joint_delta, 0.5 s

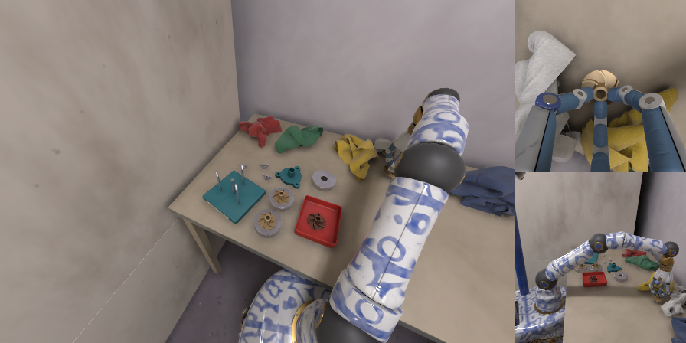R joints 23 45 -8 52 5 83 -118, 585 -269 50, 0 -1 -100, 3 100 -1, 12, tips 0 -18 146, 15 10 145, -5 4 143. Torso joints 349. Base. Camera 19 162 553, 67 10 -73, 15 -99 0

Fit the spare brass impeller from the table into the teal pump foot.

R415347508665479488581489t500510495i490490494m507495496 B500500500
